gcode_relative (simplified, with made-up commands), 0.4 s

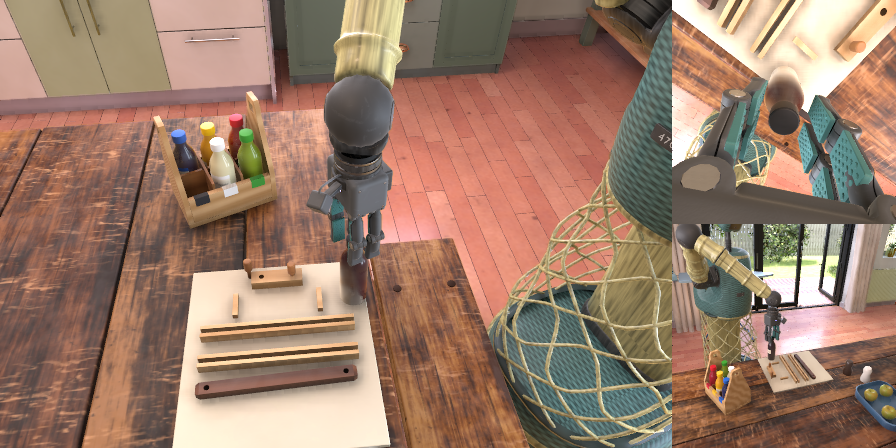R 704 -79 153, 0 0 -100, 8 -100 0, 43. Camera 941 412 741, -27 -65 -71, -92 39 0

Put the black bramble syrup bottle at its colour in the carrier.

G91 G1 X0.2 Y-0.3 Z-0.7 A0.0 B0.0 C0.0 S21.2
